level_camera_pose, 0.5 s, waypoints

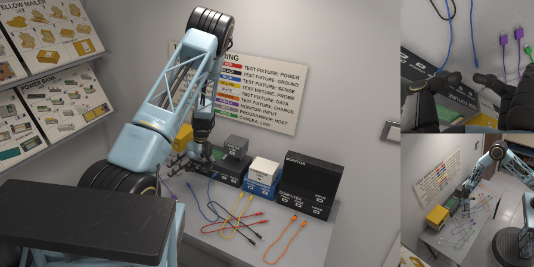R 1 879 1122, -6 100 6, -99 -5 -14, 22, tips 0 -23 157, 30 125 157, 0 22 160, -30 124 157. Base. Camera 975, 1 52 86, 100 -2 0
R500720531494600506401495486022t500500500i500500500m500500500r500500500 B500500500

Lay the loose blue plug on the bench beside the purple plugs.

R492727528493600497410493458021
